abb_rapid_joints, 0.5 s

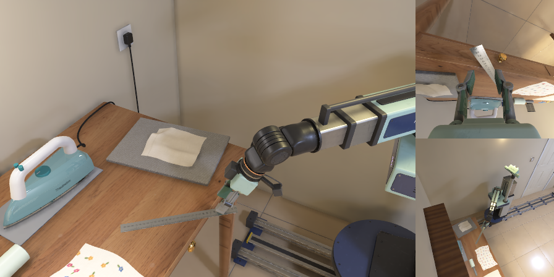R joints -49 90 58 58 -14 -65 32, 526 476 46, 44 17 -88, -36 93 0, 42. Torso joints 518. Base. Camera 257 1066 778, 37 -69 -63, -88 -47 0
MoveAbsJ [-49.4,89.8,58.3,58.3,-14.4,-65.2,31.5], vmax, fine, tool0;
g_MoveTo 42.0;
Set_torso [517.9];
Set_base [0.0,0.0,0.0];

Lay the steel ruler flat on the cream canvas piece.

MoveAbsJ [-46.6,89.9,40.6,40.6,-3.7,-62.1,8.2], vmax, fine, tool0;
